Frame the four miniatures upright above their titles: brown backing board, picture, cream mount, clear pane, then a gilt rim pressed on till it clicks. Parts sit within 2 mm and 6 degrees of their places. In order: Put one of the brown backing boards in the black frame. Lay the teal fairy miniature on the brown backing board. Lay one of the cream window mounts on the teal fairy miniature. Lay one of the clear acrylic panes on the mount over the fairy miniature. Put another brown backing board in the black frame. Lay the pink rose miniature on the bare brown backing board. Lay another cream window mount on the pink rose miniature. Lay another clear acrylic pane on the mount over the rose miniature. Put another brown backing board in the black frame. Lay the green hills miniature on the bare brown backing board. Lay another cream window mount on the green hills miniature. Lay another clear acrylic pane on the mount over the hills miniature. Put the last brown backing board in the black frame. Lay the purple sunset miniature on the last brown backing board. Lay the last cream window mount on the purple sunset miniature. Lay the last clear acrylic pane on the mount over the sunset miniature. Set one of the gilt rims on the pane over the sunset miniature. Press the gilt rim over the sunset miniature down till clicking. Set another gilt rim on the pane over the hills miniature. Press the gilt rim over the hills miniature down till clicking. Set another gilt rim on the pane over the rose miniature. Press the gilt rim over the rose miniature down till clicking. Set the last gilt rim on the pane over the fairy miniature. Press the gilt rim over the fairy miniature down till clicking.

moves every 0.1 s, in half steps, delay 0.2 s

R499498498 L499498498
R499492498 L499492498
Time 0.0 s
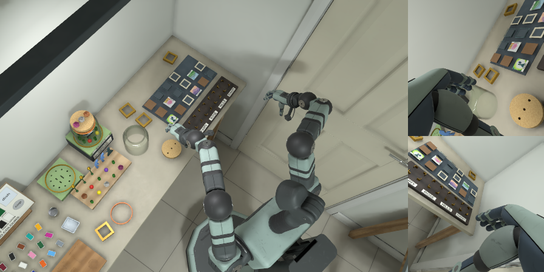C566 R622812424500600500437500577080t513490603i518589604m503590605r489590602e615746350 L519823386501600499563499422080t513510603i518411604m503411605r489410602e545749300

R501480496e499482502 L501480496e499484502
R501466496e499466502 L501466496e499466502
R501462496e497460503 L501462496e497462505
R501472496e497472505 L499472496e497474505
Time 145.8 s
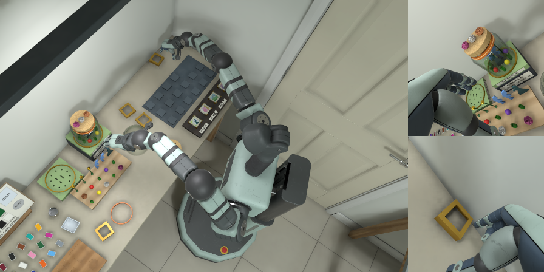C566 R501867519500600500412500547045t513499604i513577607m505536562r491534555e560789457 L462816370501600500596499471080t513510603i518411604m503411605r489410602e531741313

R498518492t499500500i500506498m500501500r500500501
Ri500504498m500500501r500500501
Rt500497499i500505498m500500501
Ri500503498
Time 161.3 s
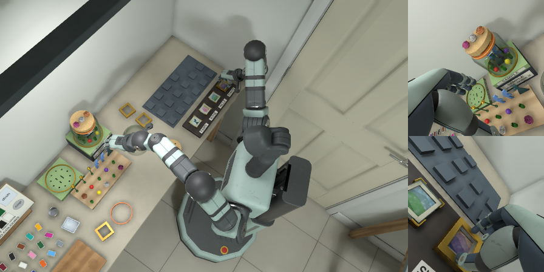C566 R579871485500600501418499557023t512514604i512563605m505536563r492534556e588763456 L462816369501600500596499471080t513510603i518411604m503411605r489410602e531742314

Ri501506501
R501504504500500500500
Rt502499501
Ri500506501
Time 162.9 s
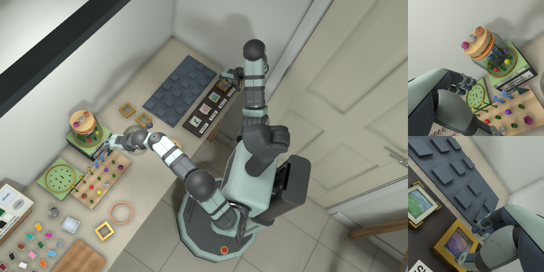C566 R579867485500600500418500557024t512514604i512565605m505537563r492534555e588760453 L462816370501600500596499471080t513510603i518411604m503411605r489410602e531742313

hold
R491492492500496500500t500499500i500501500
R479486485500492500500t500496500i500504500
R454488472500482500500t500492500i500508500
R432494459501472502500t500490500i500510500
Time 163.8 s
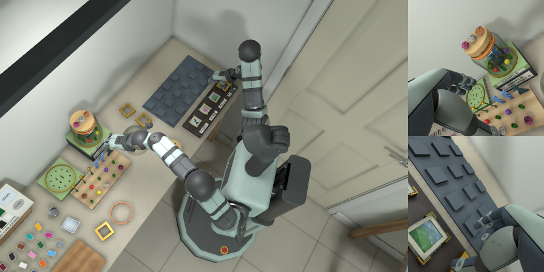C566 R563865476500600500407500537042t512502604i512577606m505537563r492534556e578757449 L462816370501600500596499471080t513510603i518411604m503411605r489410602e531742313

R407498444500460500500
R407498446501460502500
R406498448501462502500
R405498446500462500500
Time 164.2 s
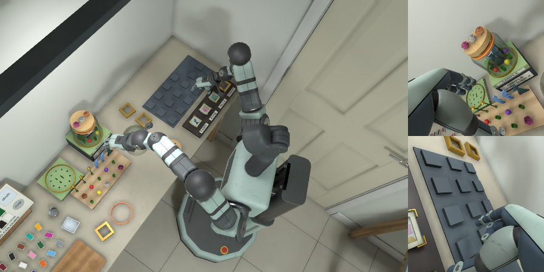C566 R542866465500600500400500508049t512497604i512581606m505537563r492534556e567756443 L462816370501600500596499471080t513510603i518411604m503411605r489410602e531742313

R405498446500460500500
R407498446499460502500
R407498446499460502500
R405498446500462500500
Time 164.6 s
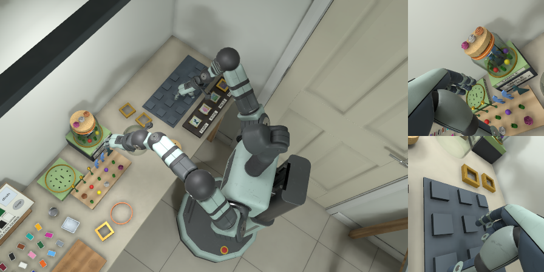C566 R522866454500600500402500479049t512497604i512581606m505537563r492534556e557758437 L461816370501600500596499471080t513510603i518411604m503411605r489410602e531742313

R405498446500462500500
R405498446500460500500
R407498446501460502500
R408500448501462502500
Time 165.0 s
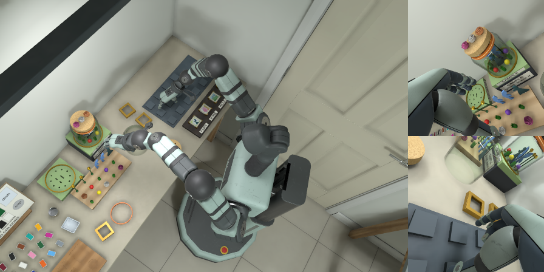C566 R501866443500600499412500452049t512497604i512581606m505537563r492534556e547764432 L462816370501600500596499471080t513510603i518411604m503411605r489410602e531742313

R415510452499466502500
R429520458498470501500
R459526474500482500500
R486526489
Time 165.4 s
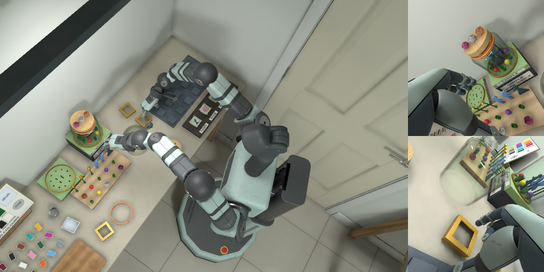C566 R482867433500600499429499430049t512497604i512581606m505537563r492534556e538775430 L461816370501600500596499471080t513510603i518411604m503411605r489410602e531741313

R501516498
R502504499501500502500
hold
hold
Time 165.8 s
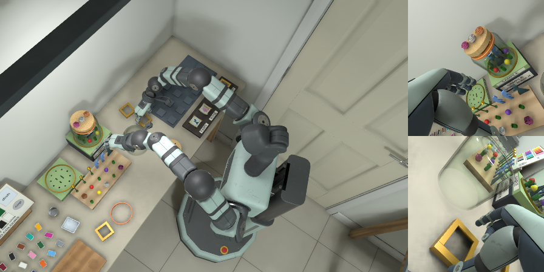C566 R478872431500600499433500426049t512497604i512581606m505537563r492534556e537779430 L462816370501600500596499471080t513510603i518411604m503411605r489410602e531741313

R503508497
R503520495
R503524495
R503522497
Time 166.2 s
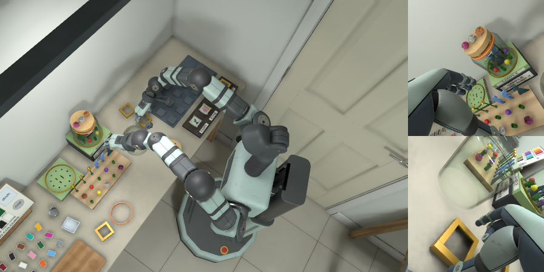C566 R478873431500600499433499426049t512497604i512581606m505537563r492534556e536781430 L461816370501600500596499471080t513510603i518411604m503411605r489410602e531741313

R503514497
hold
hold
hold
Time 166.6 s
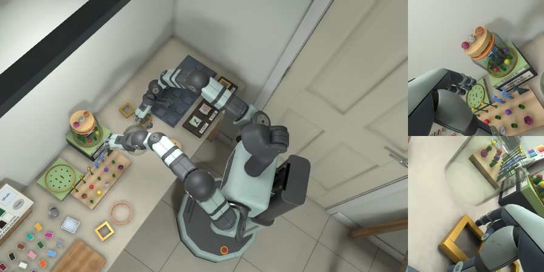C566 R478877430500600499433499426049t512497604i512581606m505537563r492534556e535783430 L462816370501600500596499471080t513510603i518411604m503411605r489410602e531741313

Rt500504500i500497500
Rt500506500i500496500
hold
Rt500505500i500497500
Rt500505500i500496500
Rt500505500
Ri500496500
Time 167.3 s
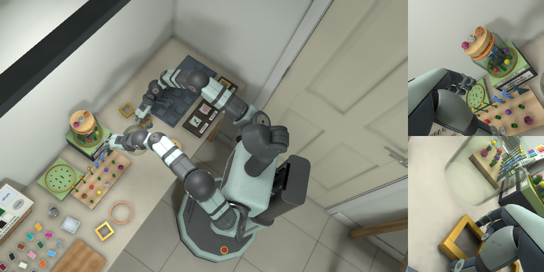C566 R478877430500600499433499426038t512505604i512575606m505537563r492534556e535783430 L462816370501600500596499471080t513510603i518411604m503411605r489410602e531741313

Ri500498500
Rt501507500i501493500m500500498r500500498
Rt501511500i501489500m500500497
Rr500500497
Rt501512500i501488500m500500497
Rr500500498
Rt500512499m500500497r500500498
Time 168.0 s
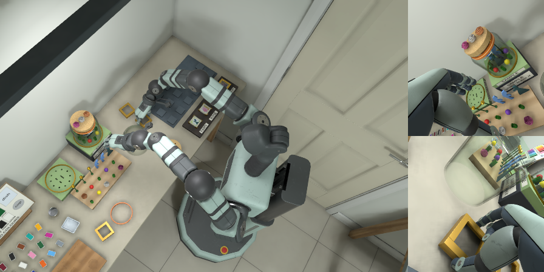C566 R478877430500600499433499426036t513507605i513574605m505537559r492534552e535783430 L462816370501600500596499471080t513510603i518411604m503411605r489410602e531741313

Rr500500498
R501490498
R501478498m500500498r500500498
R509460502
R523440506
